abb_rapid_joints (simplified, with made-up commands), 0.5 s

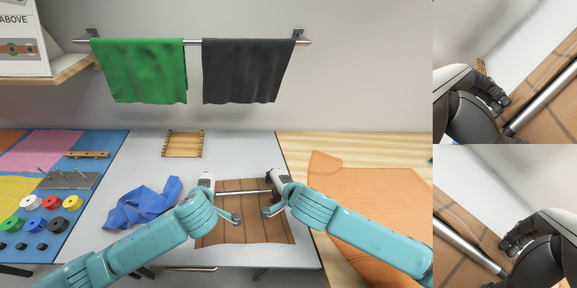R joints 34 45 -53 129 3 -80 65, 468 -183 784, 18 0 -98, 98 -1 18, 50, tips 15 14 125, 21 79 126, 4 79 125. L joints 33 12 -59 118 -15 -94 57, 455 24 785, 18 0 -98, -98 1 -18, 50, tips 15 -14 125, 21 -79 126, 4 -80 125. Torso joints 234. Base. Head 0 45. Camera 180 0 1290, 71 0 -71, 0 -100 0
T_ROB_R: MoveAbsJ [33.6,45.0,-53.2,129.2,2.6,-79.7,64.9], v10, fine, tool0;
T_ROB_R: g_MoveTo 49.9;
T_ROB_R: Set_thumb [15.4,14.2,124.8];
T_ROB_R: Set_index [21.2,79.1,125.6];
T_ROB_R: Set_middle [4.4,79.1,124.9];
T_ROB_L: MoveAbsJ [33.1,12.4,-59.3,117.6,-15.4,-93.6,57.3], v10, fine, tool0;
T_ROB_L: g_MoveTo 50.0;
T_ROB_L: Set_thumb [15.1,-14.5,124.9];
T_ROB_L: Set_index [20.8,-79.3,125.5];
T_ROB_L: Set_middle [3.8,-79.6,125.3];
Set_torso [233.5];
Set_base [0.0,0.0,0.0];
Set_head [0.1,45.0];

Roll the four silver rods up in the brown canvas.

T_ROB_R: MoveAbsJ [32.3,45.4,-53.5,130.7,1.6,-80.5,65.5], v30, fine, tool0;
T_ROB_R: g_MoveTo 49.8;
T_ROB_R: Set_thumb [15.5,14.3,124.8];
T_ROB_R: Set_index [21.2,79.7,124.6];
T_ROB_R: Set_middle [4.8,78.8,125.1];
T_ROB_L: MoveAbsJ [31.9,12.7,-60.0,118.9,-16.2,-94.4,57.6], v30, fine, tool0;
T_ROB_L: g_MoveTo 49.7;
T_ROB_L: Set_thumb [15.2,-14.6,124.9];
T_ROB_L: Set_index [21.8,-79.3,125.5];
T_ROB_L: Set_middle [3.5,-79.3,125.6];
Set_base [-0.1,-0.2,0.0];
Set_head [0.1,44.9];
